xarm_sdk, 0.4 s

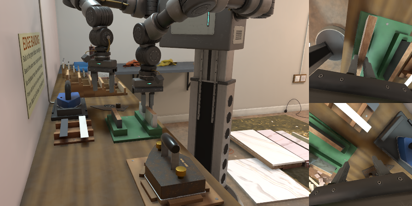R 451 -226 131, 0 0 -100, 26 -97 0, 68. L 412 -23 71, 1 -1 -100, 81 -58 1, 16. Camera 1179 590 367, -77 -58 -26, -60 80 1
right.set_servo_cartesian([451.0, -225.6, 130.9, -179.9, -0.1, 15.1])
right.set_gripper_position(528)
left.set_servo_cartesian([412.2, -23.3, 71.4, 179.2, 0.2, 54.2])
left.set_gripper_position(127)

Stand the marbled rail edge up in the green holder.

right.set_servo_cartesian([451.1, -225.0, 131.1, -179.9, -0.1, 15.1])
left.set_servo_cartesian([413.2, -24.0, 69.2, 179.7, 0.2, 54.3])
left.set_gripper_position(1)
